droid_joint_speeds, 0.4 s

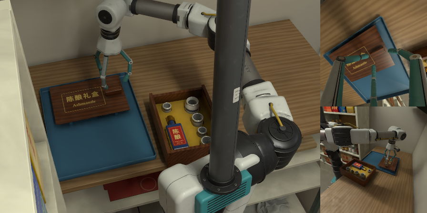R joints 104 21 -101 59 -75 83 20, 688 -44 94, 2 10 -99, -96 -28 -5, 59, tips 0 -25 200, 50 29 200, -22 13 200. Torso joints 289. Base. Camera -424 403 1223, 59 -35 -73, -51 -86 0

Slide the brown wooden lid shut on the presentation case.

[-0.10, 0.01, -0.02, 0.02, -0.05, -0.10, 0.00, 0.66, 0.000, 0.000, 0.000, 0.000, 0.000, 0.000, 0.000, 0.000, 0.000, 0.000, 0.000, 0.000, 0.000]
